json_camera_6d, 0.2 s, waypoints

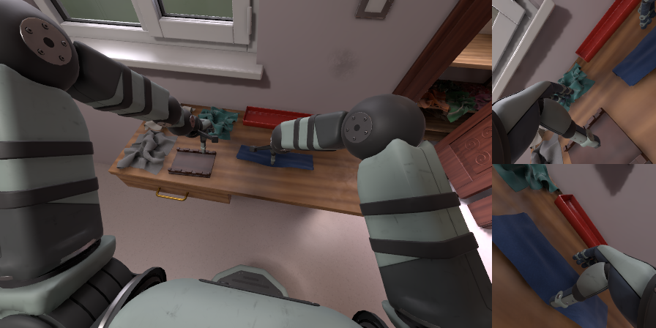R 108 -43 734, 0 57 82, 18 -81 56, 78, tips 13 -6 104, 18 85 106, 3 84 105, -10 85 102. L -137 -85 675, 1 56 83, -17 81 -56, 81, tips 12 11 103, 18 -89 104, 4 -90 105, -11 -91 102. Base. Head 10 55. Camera 1410, 0 -57 -82
{"right": {"position": [0.108, -0.043, 0.734], "rotation": [-0.984, -0.146, 0.097, 0.176, -0.807, 0.564], "gripper": 0.078, "thumb": [0.013, -0.006, 0.104], "index": [0.018, 0.085, 0.106], "middle": [0.003, 0.084, 0.105], "ring": [-0.010, 0.085, 0.102]}, "left": {"position": [-0.137, -0.085, 0.675], "rotation": [0.986, 0.134, -0.100, -0.167, 0.815, -0.555], "gripper": 0.081, "thumb": [0.012, 0.011, 0.103], "index": [0.018, -0.089, 0.104], "middle": [0.004, -0.090, 0.105], "ring": [-0.011, -0.091, 0.102]}, "base": [0.000, 0.000, 0.000], "head": [0.175, 0.961]}

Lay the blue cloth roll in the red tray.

{"right": {"position": [0.109, -0.043, 0.734], "rotation": [-0.984, -0.146, 0.097, 0.176, -0.807, 0.564], "gripper": 0.078, "thumb": [0.013, -0.006, 0.104], "index": [0.018, 0.085, 0.105], "middle": [0.003, 0.085, 0.105], "ring": [-0.010, 0.086, 0.102]}, "left": {"position": [-0.136, -0.085, 0.675], "rotation": [0.986, 0.133, -0.100, -0.166, 0.816, -0.554], "gripper": 0.081, "thumb": [0.012, 0.011, 0.103], "index": [0.018, -0.089, 0.104], "middle": [0.004, -0.090, 0.105], "ring": [-0.010, -0.090, 0.102]}, "base": [0.000, 0.000, 0.000], "head": [0.175, 0.961]}
